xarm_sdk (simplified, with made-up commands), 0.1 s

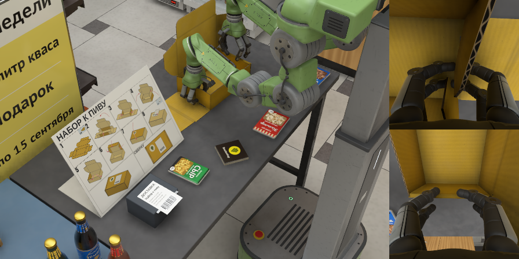R 516 -129 85, -5 3 -100, 100 1 -5, 31, tips 20 -35 148, 18 13 140, -18 48 147, -18 -48 147. L 514 112 -2, 2 -2 -100, 1 100 -2, 0, tips 19 10 128, 18 -4 129, -18 -15 129, -18 0 128. Base. Camera -438 1264 1298, 46 -55 -70, -77 -64 0
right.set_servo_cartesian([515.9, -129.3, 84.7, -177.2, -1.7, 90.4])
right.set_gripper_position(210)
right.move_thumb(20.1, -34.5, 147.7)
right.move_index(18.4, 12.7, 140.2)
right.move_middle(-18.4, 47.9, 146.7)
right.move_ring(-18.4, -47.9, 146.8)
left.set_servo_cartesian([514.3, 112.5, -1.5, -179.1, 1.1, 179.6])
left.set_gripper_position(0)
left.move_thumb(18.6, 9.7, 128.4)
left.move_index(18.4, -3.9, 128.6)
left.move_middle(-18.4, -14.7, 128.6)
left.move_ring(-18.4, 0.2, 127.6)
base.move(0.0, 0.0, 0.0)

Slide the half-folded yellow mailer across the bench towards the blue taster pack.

right.set_servo_cartesian([514.9, -129.4, 86.0, -178.1, -1.3, 90.5])
right.set_gripper_position(421)
right.move_thumb(19.1, -40.5, 146.7)
right.move_index(18.4, 42.7, 147.2)
right.move_middle(-18.4, 47.9, 147.0)
right.move_ring(-18.4, -48.4, 146.8)
left.set_servo_cartesian([511.8, 113.5, -6.2, -179.1, 1.0, 179.6])
left.move_thumb(18.6, 4.6, 126.6)
left.move_index(18.4, 6.1, 123.8)
left.move_middle(-18.4, -8.7, 125.7)
left.move_ring(-18.4, -5.2, 124.3)
base.move(-0.1, 0.0, 0.0)
